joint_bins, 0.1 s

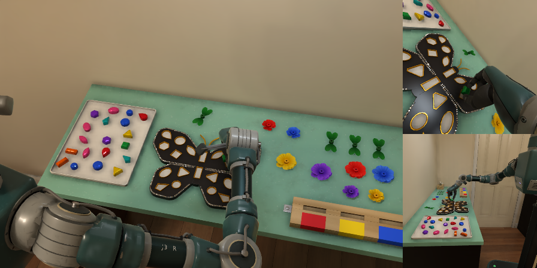R joints 40 55 -43 89 73 -54 -16, 593 -256 830, 3 2 -100, 81 58 4, 7, tips 16 32 124, 16 63 125, 7 45 62, -10 42 56, -22 42 51. Torso joints 668. Base. Camera -218 -618 1967, 57 31 -76, 44 -90 -4

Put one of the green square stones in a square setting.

127 128 128 126 129 129 125 0 128 128 128 128 128 128 128 128 128 128 128 128 128 128 128 128 128 128 128
